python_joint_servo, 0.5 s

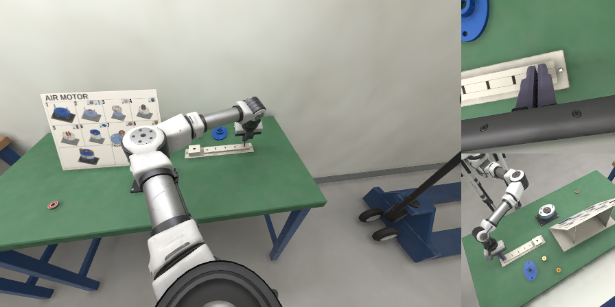R joints -27 99 94 93 104 76 -68, 851 -178 63, 42 0 -91, -2 -100 0, 3. Torso joints 601. Camera 252 -13 548, 72 -12 -69, -16 -99 0
arm.servo_j([-0.480, 1.727, 1.635, 1.621, 1.823, 1.320, -1.180])
arm.gripper.move(0.003)
torso.move(0.601)

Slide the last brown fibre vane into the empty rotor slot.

arm.servo_j([-0.713, 1.780, 1.528, 1.773, 1.744, 1.360, -1.089])
arm.gripper.move(0.000)
